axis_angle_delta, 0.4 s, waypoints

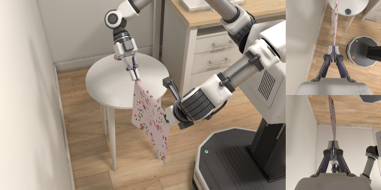R 592 -121 948, -12 73 -67, -99 -16 -1, 1. L 552 109 949, 12 -56 -82, -98 -20 0, 2. Camera 813 688 1662, -21 -69 -70, -96 29 0

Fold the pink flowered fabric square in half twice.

right position: -0.1 -0.2 -1.4; rotation: 0.98 0.17 -0.08 10.2; gripper: 0.2
left position: 0.7 -0.6 3.4; rotation: 0.96 0.19 -0.22 10.9; gripper: 0.5
